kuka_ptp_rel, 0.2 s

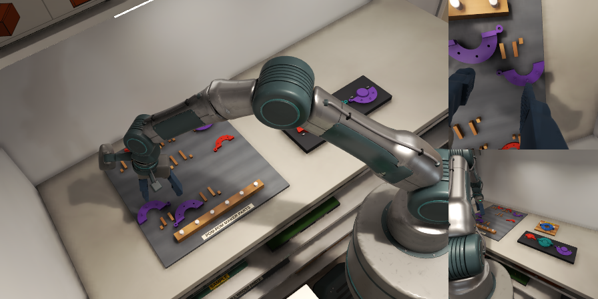R joints -39 48 76 6 46 63, 565 466 71, 9 18 -98, 46 87 20, 76. Torso joints 145. Base. Camera -143 602 1074, 54 -30 -78, -60 -79 -11

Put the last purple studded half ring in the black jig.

PTP_REL {A1 -0.67, A2 1.81, A3 -1.96, A4 0.09, A5 -0.25, A6 1.20}
